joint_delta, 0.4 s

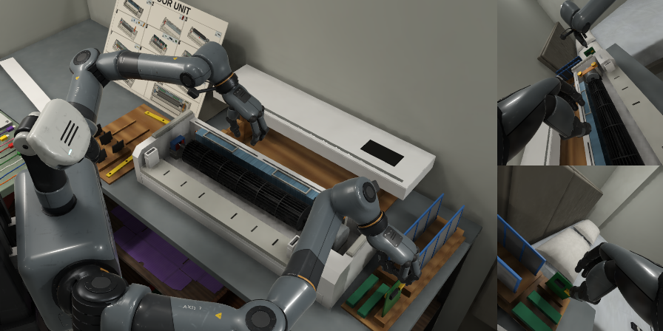R joints 77 50 -68 83 47 -99 98, 713 -245 169, 4 -8 -100, 59 -80 9, 29, tips 17 24 124, 26 70 125, 6 70 125, -13 40 67. L joints 52 92 -28 125 107 -65 1, 515 209 255, 3 0 -100, -66 75 -2, 35, tips 17 -21 124, 26 -73 125, 6 -73 124, -13 -41 66. Torso joints 557. Base. Camera 172 -793 1165, 24 68 -69, 94 -33 0

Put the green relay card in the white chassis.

R523471458444508494533494t500503499i500498500m500498500r500500500 L524510478498512505497501t501500499i500500500m500499500r500500500 T496 B500500500
